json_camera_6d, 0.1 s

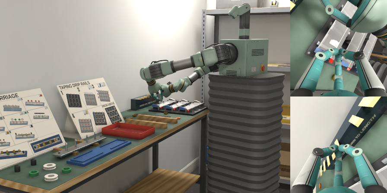R 55 -11 2759, -83 27 49, 30 95 -1, 0, tips 0 -9 147, 7 4 146, -6 3 147. L 105 18 2614, 40 72 57, 63 -67 40, 0, tips 0 8 146, 6 -4 147, -7 -5 146. Base. Camera 505, 0 -99 -16
{"right": {"position": [0.055, -0.011, 2.759], "rotation": [0.469, -0.141, 0.872, 0.305, 0.952, -0.010], "gripper": 0.000, "thumb": [0.000, -0.009, 0.147], "index": [0.007, 0.004, 0.146], "middle": [-0.006, 0.003, 0.147]}, "left": {"position": [0.105, 0.018, 2.614], "rotation": [-0.667, -0.201, 0.717, 0.629, -0.668, 0.398], "gripper": 0.000, "thumb": [0.000, 0.008, 0.146], "index": [0.006, -0.004, 0.147], "middle": [-0.007, -0.005, 0.146]}, "base": [0.000, 0.000, 0.000]}

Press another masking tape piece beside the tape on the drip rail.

{"right": {"position": [0.084, -0.023, 2.743], "rotation": [0.468, -0.142, 0.872, 0.322, 0.946, -0.019], "gripper": 0.000, "thumb": [0.000, -0.002, 0.144], "index": [0.000, 0.000, 0.143], "middle": [0.002, -0.001, 0.142]}, "left": {"position": [0.106, 0.017, 2.614], "rotation": [-0.667, -0.202, 0.717, 0.629, -0.668, 0.398], "gripper": 0.000, "thumb": [0.000, 0.006, 0.145], "index": [0.002, -0.002, 0.145], "middle": [-0.002, -0.003, 0.144]}, "base": [0.000, 0.000, 0.000]}
